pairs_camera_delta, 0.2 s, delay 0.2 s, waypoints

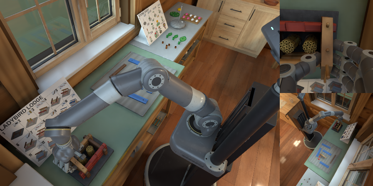R -322 321 864, -7 69 72, -53 58 -61, 14, tips 0 -20 175, 30 18 178, 0 18 178, -30 18 178. Base. Camera 1025, 4 -66 -75

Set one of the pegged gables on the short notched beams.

position x=+1 y=+9 z=+13 rotation rx=+0.0 ry=+0.0 rz=+0.1 grip=-14 thumb thumb_x=+0 thumb_y=+18 thumb_z=-7 index index_x=+0 index_y=-9 index_z=-3 middle middle_x=+0 middle_y=-12 middle_z=-4 ring ring_x=+0 ring_y=-9 ring_z=-4 | base forward=+0 left=+0 turn_left=+0.0
